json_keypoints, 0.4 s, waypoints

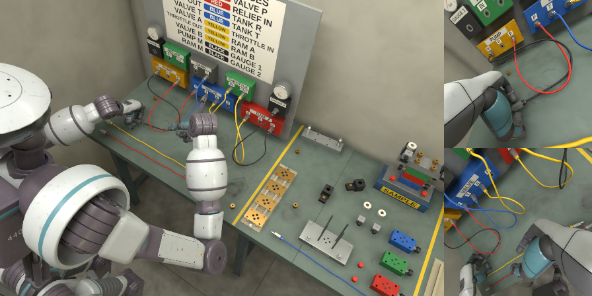R 580 -13 969, -14 90 -41, 39 -33 -86, 15, tips 21 33 153, 23 83 155, 9 54 93. L 618 272 799, 4 0 -100, -98 -20 -4, 15, tips 24 -33 133, 26 -83 135, 9 -54 93. Base. Camera -68 -651 2067, 50 32 -80, 56 -83 2
{"right": {"points": [596.8, -121.0, 1017.5, 573.3, -6.9, 983.6, 586.9, -18.4, 953.6], "thumb": [21.4, 33.2, 152.9], "index": [23.0, 83.1, 154.7], "middle": [8.8, 54.1, 92.9]}, "left": {"points": [613.9, 271.8, 919.0, 601.2, 268.5, 798.4, 635.5, 275.5, 799.7], "thumb": [24.2, -33.3, 133.0], "index": [25.5, -83.4, 135.0], "middle": [8.6, -54.1, 92.8]}, "base": [0.0, 0.0, 0.000]}

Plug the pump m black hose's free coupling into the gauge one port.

{"right": {"points": [596.7, -121.4, 1017.6, 573.2, -7.4, 983.5, 586.9, -18.9, 953.6], "thumb": [21.6, 33.3, 152.9], "index": [22.4, 82.8, 154.7], "middle": [8.6, 54.2, 92.8]}, "left": {"points": [613.9, 271.5, 918.7, 605.7, 268.9, 798.3, 631.6, 274.5, 799.3], "thumb": [24.2, -38.3, 133.0], "index": [26.6, -75.4, 135.0], "middle": [9.3, -54.3, 92.9]}, "base": [0.0, 0.1, 0.000]}
